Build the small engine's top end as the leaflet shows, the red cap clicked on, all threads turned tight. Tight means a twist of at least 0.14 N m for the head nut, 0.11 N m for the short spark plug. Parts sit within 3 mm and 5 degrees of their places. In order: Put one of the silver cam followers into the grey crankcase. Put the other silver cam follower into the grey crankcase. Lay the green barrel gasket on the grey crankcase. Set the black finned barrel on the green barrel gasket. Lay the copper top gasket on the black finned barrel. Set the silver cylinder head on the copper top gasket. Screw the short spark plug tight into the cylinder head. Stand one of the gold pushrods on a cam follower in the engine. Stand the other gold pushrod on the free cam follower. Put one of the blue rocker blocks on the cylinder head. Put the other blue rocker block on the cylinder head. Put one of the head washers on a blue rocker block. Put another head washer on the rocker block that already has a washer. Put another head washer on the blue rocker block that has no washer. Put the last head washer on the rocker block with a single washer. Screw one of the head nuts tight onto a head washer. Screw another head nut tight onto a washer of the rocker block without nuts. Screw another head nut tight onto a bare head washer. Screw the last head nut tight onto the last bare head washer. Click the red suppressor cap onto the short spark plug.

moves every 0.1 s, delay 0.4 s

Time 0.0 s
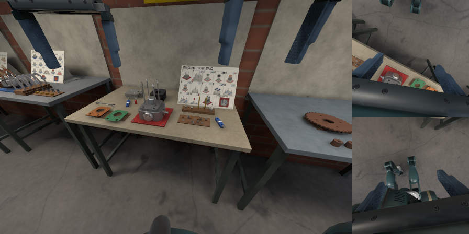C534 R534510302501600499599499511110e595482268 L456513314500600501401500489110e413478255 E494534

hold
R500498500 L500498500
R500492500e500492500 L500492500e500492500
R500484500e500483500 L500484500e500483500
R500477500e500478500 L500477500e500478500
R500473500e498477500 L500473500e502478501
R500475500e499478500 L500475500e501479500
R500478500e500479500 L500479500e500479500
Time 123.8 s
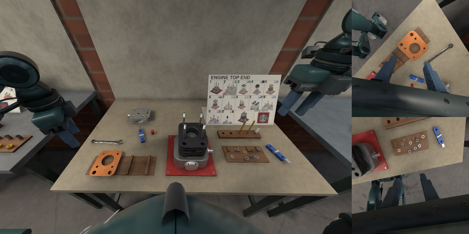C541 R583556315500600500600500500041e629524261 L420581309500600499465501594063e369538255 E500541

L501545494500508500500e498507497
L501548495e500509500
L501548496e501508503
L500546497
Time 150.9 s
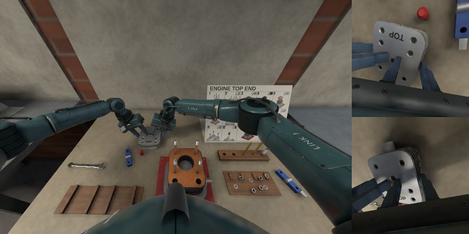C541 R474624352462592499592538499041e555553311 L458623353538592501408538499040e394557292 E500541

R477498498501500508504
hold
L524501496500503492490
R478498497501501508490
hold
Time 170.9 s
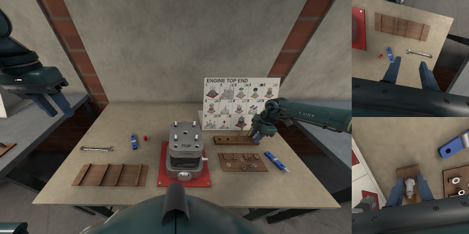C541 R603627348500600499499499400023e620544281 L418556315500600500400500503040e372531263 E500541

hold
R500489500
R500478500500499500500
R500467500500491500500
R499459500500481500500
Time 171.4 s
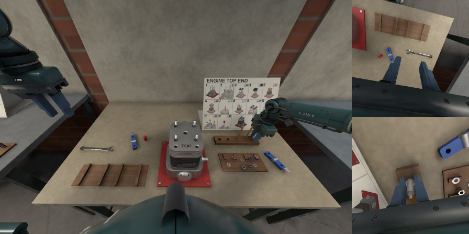C541 R603627348500600499499499400018e620544281 L418556315500600500400500503040e372531263 E500541

R500451500500474500500
R499446500500470500500
R498445499499469500500
R494447498499469500500e499481499
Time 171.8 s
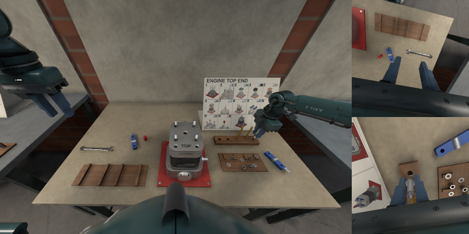C541 R603614348500600500512500401018e622540278 L418556315500600500400500503040e372531263 E500541

R482455495500470500500
R469464491500470500500
R458475487500469500500
R452484486500469500500
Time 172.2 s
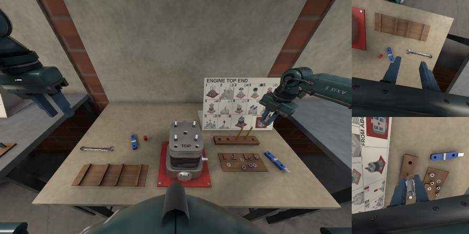C541 R602591348500600500554500416018e623533276 L418556315500600500400500503040e372531263 E500541

R448488485500469500500
R447488484499469500500e489489512
R448488484499469500500
R448488484500469500500
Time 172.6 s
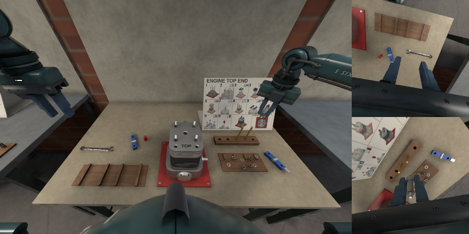C541 R583579342500600500589500454018e622529277 L418556315500600500400500503040e372531263 E500541

R448488484500468500500
R448488484500468500500
R447488484499469501500
R447488484499469501500e473488521
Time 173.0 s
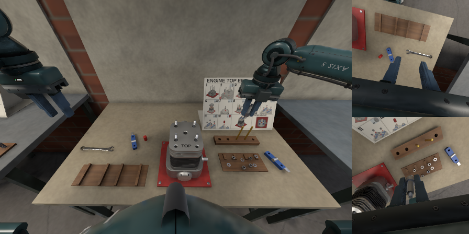C541 R564574336501600500600499493018e616524283 L418556315500600499400500503040e372531263 E500541

R448488484500469500500e470486520
R448488484500469500500
R448488484500468501500
R449490485500470501500
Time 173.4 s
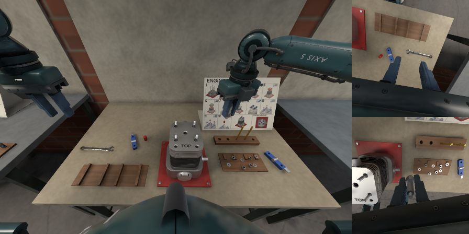C541 R541569329501600500592500539018e606520291 L418556315500600500400500503040e372531263 E500541

R456500487500476500500
R465511489500482500500
R479520493500491501500e485505508
R491523497500497501500
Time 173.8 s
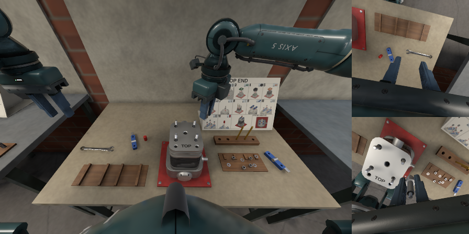C541 R519564322500600500565500576018e591516300 L418556315500600500400500503040e372531263 E500541

R498516499
hold
hold
hold
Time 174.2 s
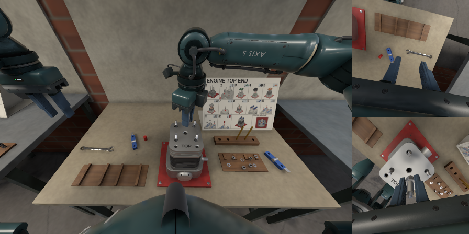C541 R509571318500600500551500586018e583519304 L418556315500600500400500503040e372531263 E500541

R500500500
R500501500
R499507501
R499512502
R499512502
R500509501
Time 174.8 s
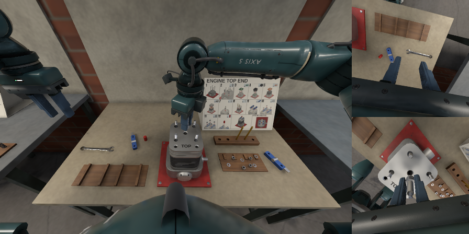C541 R509573318500600500551500586018e583519304 L418556315500600500400500503040e372531263 E500541

R500507500501500500500
R500506500
hold
R500502501
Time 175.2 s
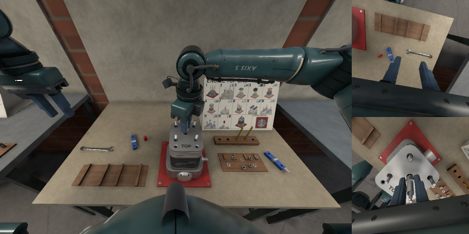C541 R509578319500600500551500586018e583522305 L418556315500600500400500503040e372531263 E500541

hold
hold
R500501501500524500500
R501501501500548500500e499492498
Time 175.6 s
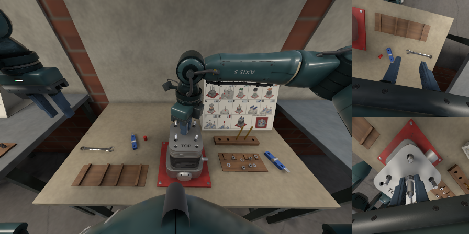C541 R509579319500600501551500586018e583522305 L418556315500600500400500503040e372531263 E500541

R501501501500558500500
R501501501500558501500
R501501501500558501500e499490497
R501501501500559501500
R501501501500559501500
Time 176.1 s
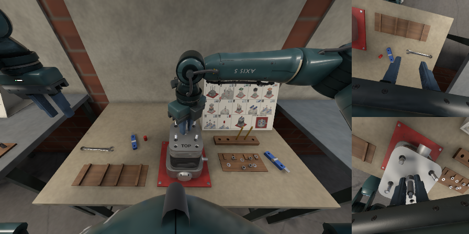C541 R509579319501600500593499537018e583520305 L418556315500600500400500503040e372531263 E500541

R501501501500559501500e499489496
R501501501500559501500
R501501501501559501500
R501501501501559501500e498486495
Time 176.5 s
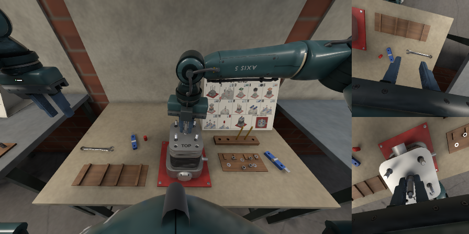C541 R509579319500600500589500455018e582516304 L418556315500600500400500503040e372531263 E500541

R501501501501559501500
R501501501500559500500
R500501501500559500500
R500501500501559500500e495485494
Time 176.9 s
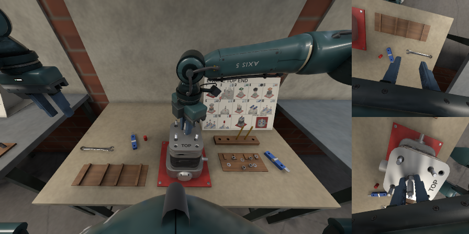C541 R509579319500600500524500403018e581511302 L418556315500600500400500503040e372531263 E500541

R500501500501559501500
R500501500500558501500
R500500500500558501500e492484493
R500500500500558501500
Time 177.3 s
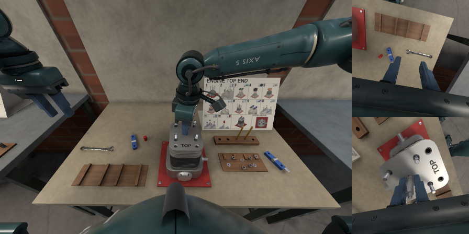C541 R509579319500600500451500413018e579506300 L418556315500600500400500503040e372531263 E500541

R499500500500558501500
R499500500500558501500e489483491
R499500500500558501500
R499500500500558501500
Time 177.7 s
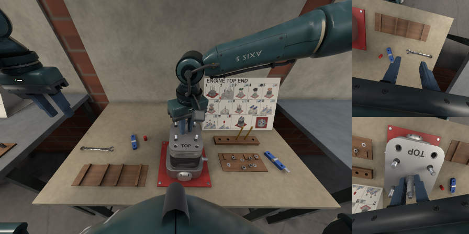C541 R509579318500600500402500480018e577499297 L418556315500600500400500503040e372531263 E500541

R499500500500558501500
R499500500501558501500
R499500501501554501500
R499500501501534501500e489489491
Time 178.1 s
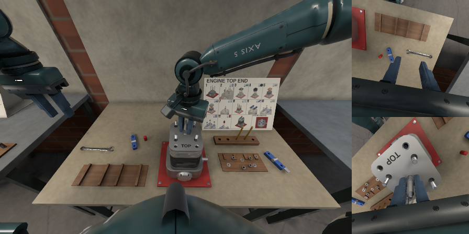C541 R509580318501600500428501569018e572492293 L418556315500600500400500503040e372531263 E500541

hold
R499500500500502501500
hold
hold
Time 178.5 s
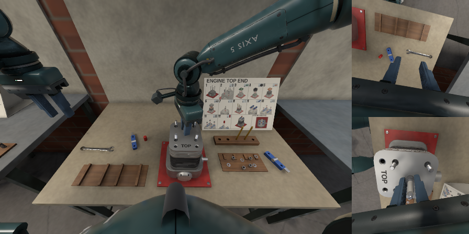C541 R509580319501600500480500598018e566486289 L418556315500600500400500503040e372531263 E500541

R499500500500475500510
R500500501500451500500
R500500501500441500500
R501501500500441499500
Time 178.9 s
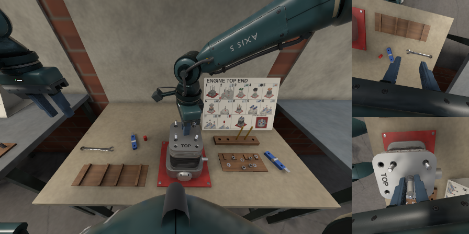C541 R509580319501600500482500598018e566486289 L418556315500600500400500503040e372531263 E500541

R501501500501441499500
R501500500500441500500
R500500500500441499500e510515508
R500500500500441499500
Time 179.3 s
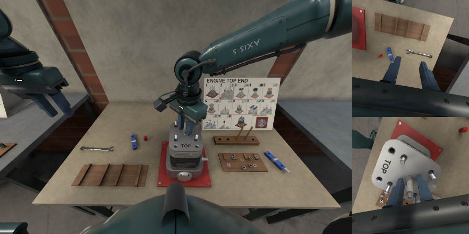C541 R509580319501600500418500557028e572493294 L418556315500600500400500503040e372531263 E500541

R500500500500441499500
R500500500500441500500e507514506
R500501500500441500500
R500500500500441499500
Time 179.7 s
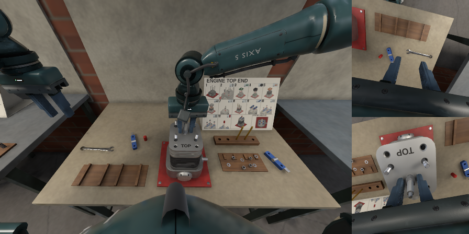C541 R509579319501600500407501464028e577500298 L418556315500600500400500503040e372531263 E500541

R500500500500441499500
R500500500500441499500e504512505
R501501500500441499500
R500501500500441499500
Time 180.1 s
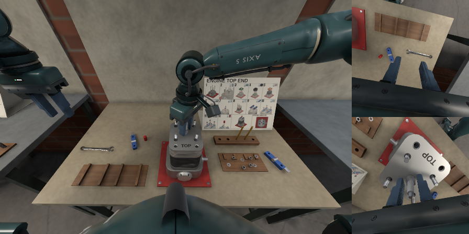C541 R509579319500600500458500409028e580507300 L418556315500600500400500503040e372531263 E500541

R500500500500441500500e503511503
R500500500500441500500
R500500500500440499500
R500500500500440499500
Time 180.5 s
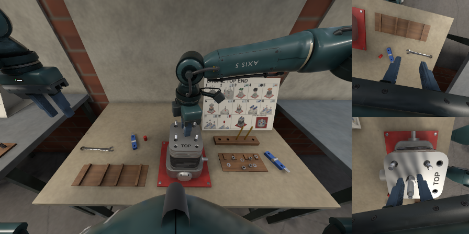C541 R509580319501600501542500409028e581512303 L418556315500600500400500503040e372531263 E500541

R500500500500441499500e501509503
R500501500500441499500
R500500500500441499500
R500500500500449499472e500507502
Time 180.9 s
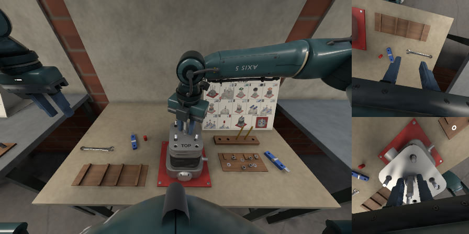C541 R509579319500600501597500474028e582517304 L418556315500600500400500503040e372531263 E500541

R500500500500489500500
R500501500500533500500
R501500500500555500500e499489497
R501500500500559501500
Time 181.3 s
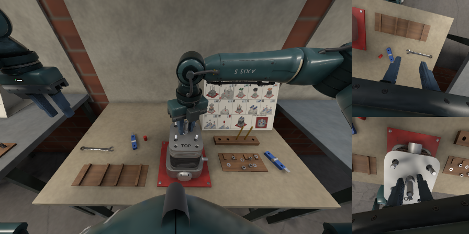C541 R509579319500600501584499554027e583521305 L418556315500600500400500503040e372531263 E500541

R501500500500559501500
R500500500500560501500e498489497
R500500500500560501500
R500500500500559501500
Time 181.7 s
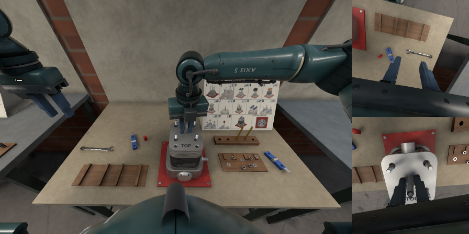C541 R509579319500600501600500493019e582518304 L418556315500600500400500503040e372531263 E500541

R500500500500559501500e498487495
R500500501500559501500
R500500501501559500500
R500500501501560500500
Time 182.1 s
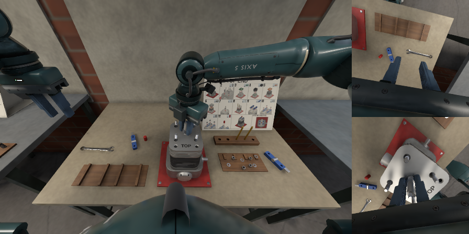C541 R509580319500600500559500419019e582514303 L418556315500600500400500503040e372531263 E500541

R500500501500560501500e496485494
R500500501501559501500
R500500501501559501500
R500500501500559501500
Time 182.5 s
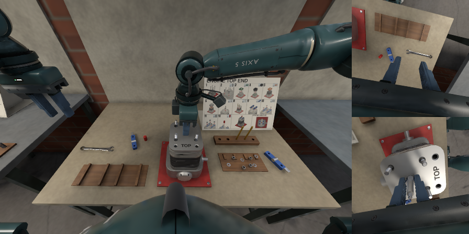C541 R509580319501600500465500406019e580508301 L418556315500600500400500503040e372531263 E500541

R500500501500559500500e491483492
R500500501500559500500
R500500501500559501500
R500500501501559501500
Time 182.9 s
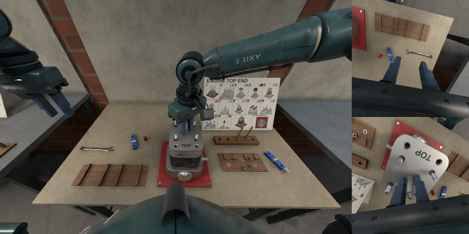C541 R509580319500600500406500466019e578502299 L418556315500600500400500503040e372531263 E500541

R500500501501559500500e487481489
R499500501500559501500
R499500500500559501500
R499500500500555501500
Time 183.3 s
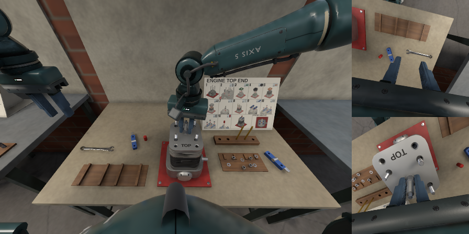C541 R509580319500600500409500541019e574495295 L418556315500600500400500503040e372531263 E500541

R500500500500535500500
R500499500501514500500
hold
hold
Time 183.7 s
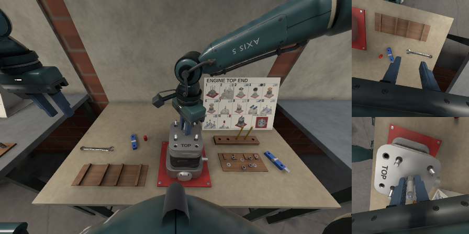C541 R509580319500600500470500596019e568488290 L418556315500600500400500503040e372531263 E500541

R500499500500499500500 L500500500
hold
R500500500500487500510
R500500500500464499500
R500500500500447499500
R500500500500442499500e513515511
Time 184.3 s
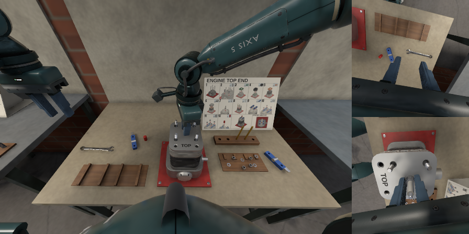C541 R509580319500600500482500598019e567487289 L418556315500600500400500503040e372531263 E500541

R500500500500441500500
R500500500500441500500
R501501500500441499500
R500501500500441499500
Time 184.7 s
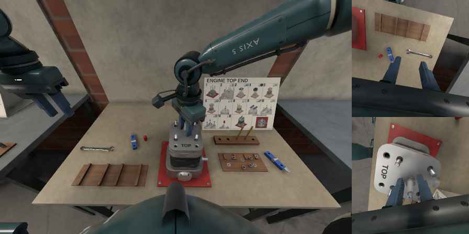C541 R509580319501600500433500574029e572493293 L418556315500600500400500503040e372531263 E500541

R500500500500441499500e507513506
R500500500500441500500
R500500500500441500500
R500501500500441499500
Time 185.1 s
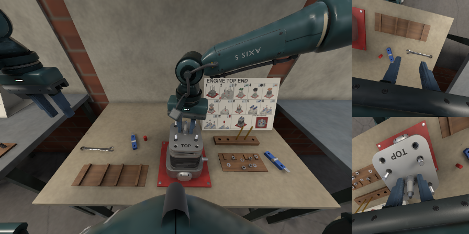C541 R509580319500600500400500496029e577501298 L418556315500600500400500503040e372531263 E500541

R500500500500441499500e504512505
R500500500500441499500
R500500500500441500500
R500501500500441500500
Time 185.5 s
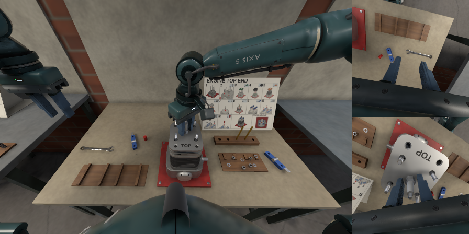C541 R509580319500600500439500421029e580507300 L418556315500600500400500503040e372531263 E500541

R500501500500440499500e503509503
R500500500500440499500
R500500500500441499500
R501500500500441499500
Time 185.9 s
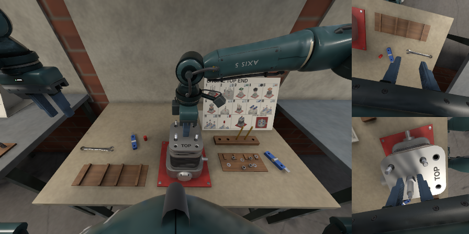C541 R509580319500600500521500402029e582513303 L418556315500600500400500503040e372531263 E500541

R500500500500441499500
R500500500500441499500e501507502
R500500500500441499500
R500500500500441500500
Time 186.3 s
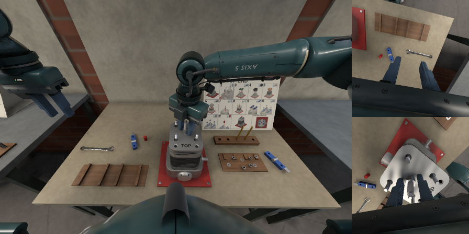C541 R509580319500600500589500454029e582517304 L418556315500600500400500503040e372531263 E500541

R500501500499467500471
R500501500500513500500
R500500500500546500500e498490498
R500500500500558500500
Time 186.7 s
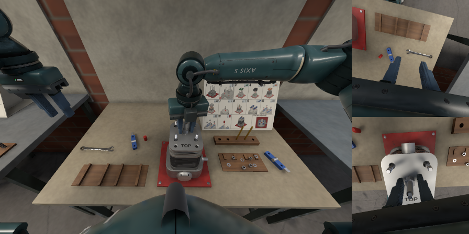C541 R509580319500600501592499538029e583521305 L418556315500600500400500503040e372531263 E500541

R500500500500560500500
R500500500500560501500e499488496
R500500500500559501500
R500500500500559501500
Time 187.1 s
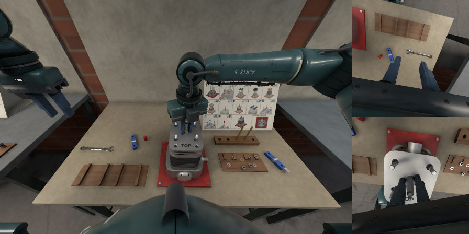C541 R509580319500600500600500504020e582519305 L418556315500600500400500503040e372531263 E500541

R500500500501559501500
R500500500501559501500e498486495
R500499500500559501500
R500499500500560501500
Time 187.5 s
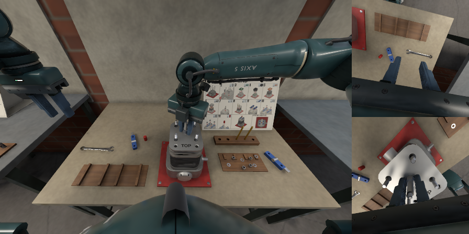C541 R509580319501600500575500434020e582514303 L418556315500600500400500503040e372531263 E500541

R500499500500560501500
R500499500500559500500e495485494
R500499500500559500500
R500499500500559501500
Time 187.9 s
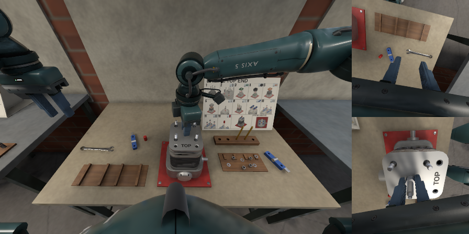C541 R509580319500600500497500400020e581509301 L418556315500600500400500503040e372531263 E500541

R500499500500559501500
R500499500500559501500e492483492
R500499500500559501500
R499499500500559501500
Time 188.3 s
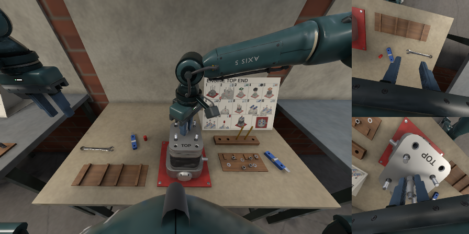C541 R509580319500600500422500438020e578504299 L418556315500600500400500503040e372531263 E500541

R499499500500560501500
R499499500500559501500e487481489
R499499500500559501500
R499499500501559501500
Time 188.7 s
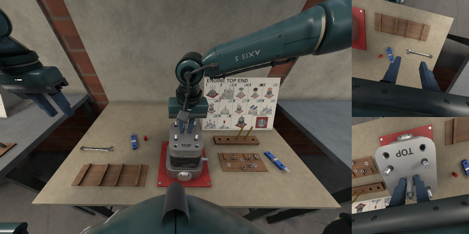C541 R509580319500600500402500520020e575497296 L418556315500600500400500503040e372531263 E500541

R499499500501546501500
R499499500500523500500
hold
hold
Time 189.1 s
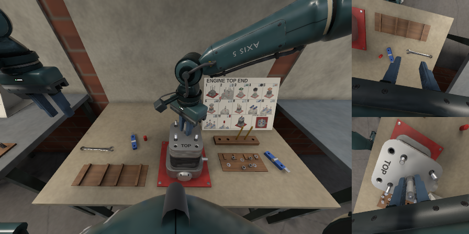C541 R509580319500600500453500588020e569489291 L418556315500600500400500503040e372531263 E500541

R499499500500475500510
R499499500500451500509
R500500500500441500500
R501501500500441499500
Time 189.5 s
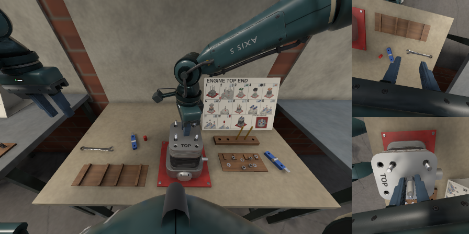C541 R509580319501600500482500598020e567488290 L418556315500600500400500503040e372531263 E500541

R501500500500441499500
R500500500500441499500
R501500500500441500500
R500501500500441500500e508513506
